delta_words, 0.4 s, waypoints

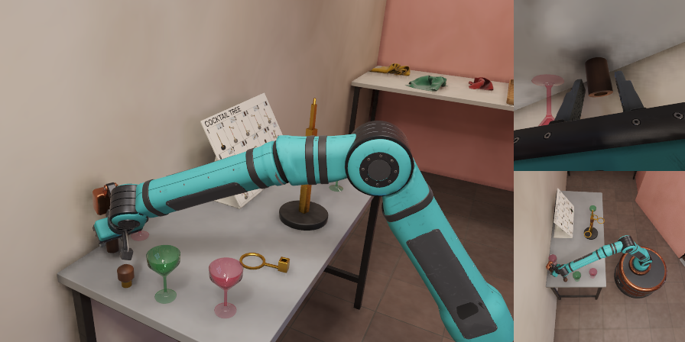R -354 673 1000, -40 76 52, -79 0 -61, 44. Camera 707, 2 42 91, 100 -4 0

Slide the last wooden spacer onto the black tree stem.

R right 0 tipaway 0 close 6
